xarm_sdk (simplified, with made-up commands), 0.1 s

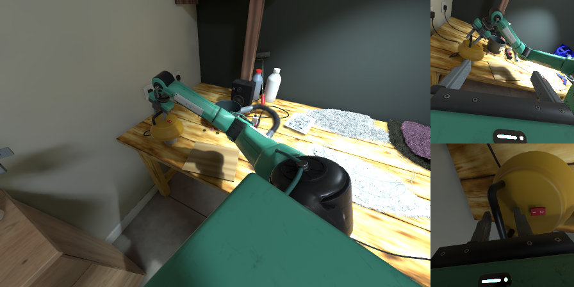R 764 -325 926, 43 10 -90, -86 -26 -44, 40. L 580 119 1104, 5 -99 -13, -96 -8 27, 110. Camera 112 -60 1347, 49 -52 -70, -72 -69 0
right.set_servo_cartesian([763.6, -325.4, 926.1, -154.1, -1.6, -73.9])
right.set_gripper_position(312)
left.set_servo_cartesian([580.2, 118.7, 1104.0, 115.0, -72.6, -21.3])
left.set_gripper_position(850)

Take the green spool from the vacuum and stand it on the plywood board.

right.set_servo_cartesian([760.5, -325.6, 931.3, -154.2, -1.7, -73.9])
left.set_servo_cartesian([580.5, 118.7, 1104.0, 115.0, -72.6, -21.3])
